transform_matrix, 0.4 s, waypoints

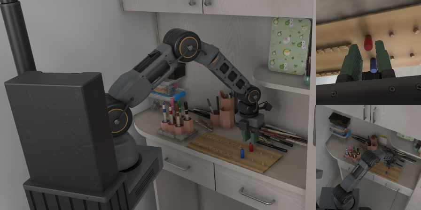R 453 -354 65, 6 -3 -100, -39 -92 0, 25. Base. Camera -865 -592 776, 84 39 -38, 37 -92 -11
matrix: 0.919 -0.390 0.061 0.453 -0.389 -0.921 -0.028 -0.354 0.067 0.002 -0.998 0.065; gripper: 0.025
base: 0.000 0.000 0.000

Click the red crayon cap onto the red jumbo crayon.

matrix: 0.922 -0.382 0.068 0.454 -0.381 -0.924 -0.025 -0.354 0.072 -0.003 -0.997 0.027
